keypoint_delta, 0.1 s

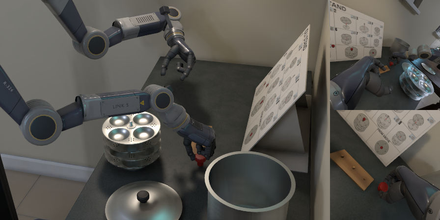R 77 848 1036, 0 100 0, 100 0 1, 13, tips 15 27 124, 16 68 125, 6 43 71, -10 40 63, -21 39 57. L 7 722 1285, -43 50 -75, -87 0 49, 33, tips 15 -14 124, 15 -80 125, 7 -44 74, -10 -40 66, -21 -39 60. Base. Camera 884, -1 55 83, 100 3 0

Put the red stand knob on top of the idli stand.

R496475501512500498486500500t501513496i501487496m500500498r500500498l501500498 L500500500496500502503500498t500500500m500500500r500500500l500500500 B500500500
